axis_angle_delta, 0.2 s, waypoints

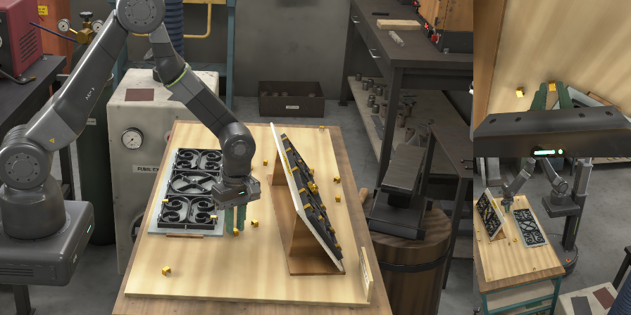R 539 37 35, 0 0 -100, -82 -57 0, 20. Base. Camera 577 -1251 858, -3 90 -44, 100 4 3

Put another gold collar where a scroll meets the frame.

position: 0.0 0.0 0.0; rotation: -0.03 0.11 0.99 0.1; gripper: 0.0
base: 0.0 0.0 0.0
